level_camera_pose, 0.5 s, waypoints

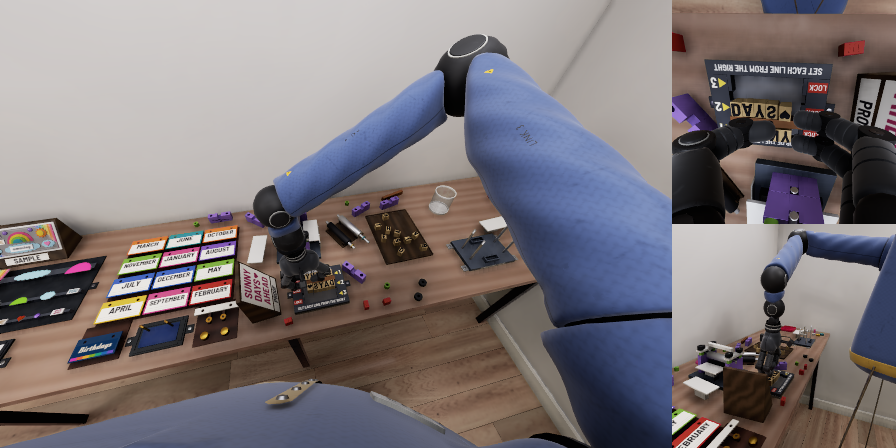R -94 679 354, 8 99 6, -98 9 -19, 18, tips 0 -21 158, 15 20 160, -15 20 160. Base. Camera 754, 0 74 67, 100 0 0
R477670338508599506402509481018t500500500i500500500m500500500 B500500500

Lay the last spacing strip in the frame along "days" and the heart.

R480669341507600506402508480046t500484502i500517503m500517503
